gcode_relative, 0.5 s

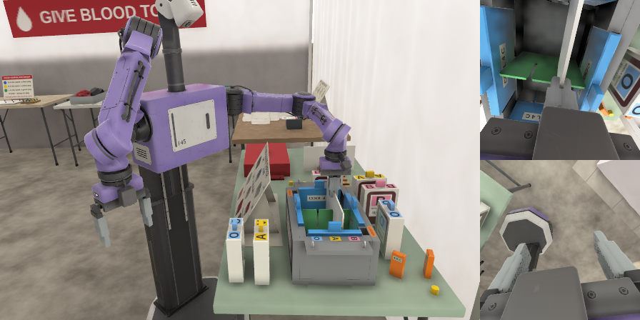R 374 -406 323, 0 0 -100, 0 -100 0, 94. L 544 238 213, 1 0 -100, 77 63 0, 3. Base. Camera 1016 -672 724, -66 66 -36, 72 69 -5

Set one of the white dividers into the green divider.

T2 G91 G1 X0.4 Y0.1 Z-51.8 A0.0 B0.0 C0.0 S0.0
